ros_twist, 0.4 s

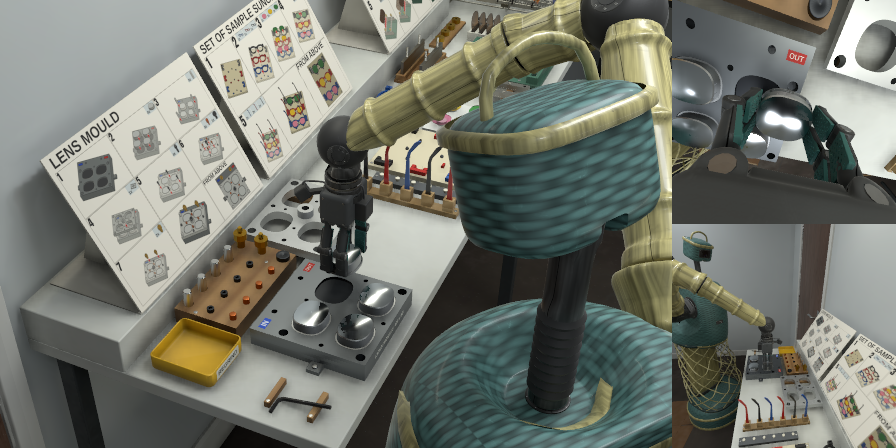R 758 -146 90, 1 -1 -100, 59 -81 1, 65. Base. Camera -404 477 1115, 72 -37 -59, -47 -88 -1

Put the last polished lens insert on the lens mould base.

twist: {linear: {x: -0.054, y: 0.069, z: -0.049}, angular: {x: 0.00, y: 0.02, z: 0.04}}
gripper: {position: 0.055}
cmd_vel: {linear: {x: 0.000, y: 0.000}, angular: {z: 0.000}}
